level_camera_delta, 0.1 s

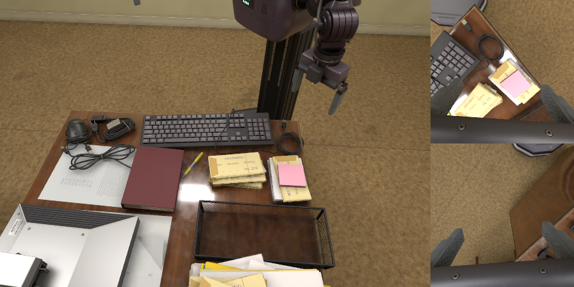R -301 480 1082, 0 100 0, 66 0 -75, 110. L 265 545 624, 0 100 0, 66 0 -75, 110. Camera 790, 0 76 65, 100 -1 0

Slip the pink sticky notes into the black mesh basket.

R500500500 L500509494499505503490
